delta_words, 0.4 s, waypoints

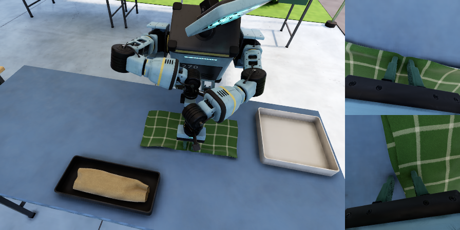R 101 736 639, 0 100 -5, -13 -5 -99, 40. L 93 736 447, 0 100 0, -99 0 12, 24. Base. Camera 750, 2 76 65, 100 -3 0

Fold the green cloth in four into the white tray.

R left 2 down 3 near 13 tipaway 0 close 10 L left 1 down 5 near 1 tipaway 0 close 10 B500500500
